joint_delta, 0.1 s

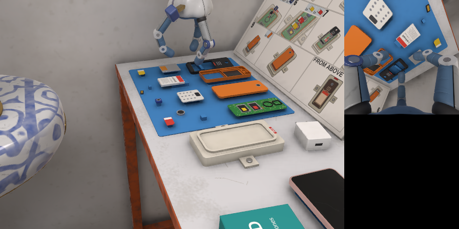R joints -10 30 2 102 3 48 -94, 509 112 61, -2 6 -100, -25 97 6, 57, tips 0 -39 141, 31 17 138, -31 17 138. Torso joints 452. Camera 228 -538 337, 30 80 -52, 93 -36 -1

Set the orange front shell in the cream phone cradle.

R511524500464492512480489t500502497i501501500m499501500
